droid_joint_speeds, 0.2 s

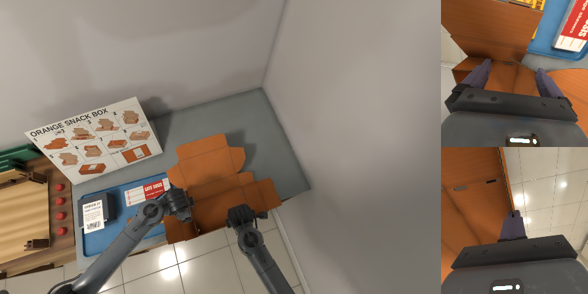R joints -9 6 -41 89 11 -81 -90, 272 -45 62, -2 -3 -100, -86 -51 3, 2. L joints -16 15 -20 100 -28 -76 -9, 285 172 79, 4 2 -100, 87 50 4, 94. Torso joints 688. Base. Head 12 68. Camera 216 12 976, 37 8 -93, 21 -98 0

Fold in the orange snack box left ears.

[0.00, 0.00, 0.00, 0.00, 0.00, 0.00, 0.00, 1.00, -0.04, 0.07, -0.20, 0.09, 0.12, -0.02, 0.09, 0.00, 0.000, 0.000, 0.000, 0.00, 0.00, 0.00]
